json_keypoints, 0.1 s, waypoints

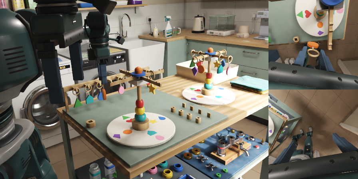R 339 -271 1237, 0 0 -100, 0 -100 0, 110. L 304 185 1104, 0 1 -100, 37 -93 -1, 37. Base. Camera 489 -680 1372, -8 94 -34, 100 6 -5
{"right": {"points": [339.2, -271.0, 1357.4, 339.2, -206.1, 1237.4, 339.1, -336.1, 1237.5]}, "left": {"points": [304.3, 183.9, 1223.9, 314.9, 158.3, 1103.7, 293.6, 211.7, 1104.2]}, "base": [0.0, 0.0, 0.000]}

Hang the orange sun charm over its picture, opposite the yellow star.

{"right": {"points": [339.3, -271.0, 1356.9, 339.3, -206.0, 1237.0, 339.2, -336.0, 1236.9]}, "left": {"points": [302.2, 141.9, 1222.9, 316.9, 120.6, 1102.8, 287.0, 163.6, 1103.0]}, "base": [0.3, -0.3, 0.000]}
